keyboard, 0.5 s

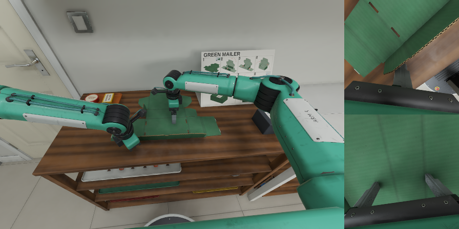R 4 513 520, 0 100 0, -8 0 100, 109. L -169 496 312, -1 98 19, 65 15 -74, 0. Base. Head -5 45. Camera 527, 0 71 71, 100 0 0

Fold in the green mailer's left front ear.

L> a7 w57 k1 q18 l7
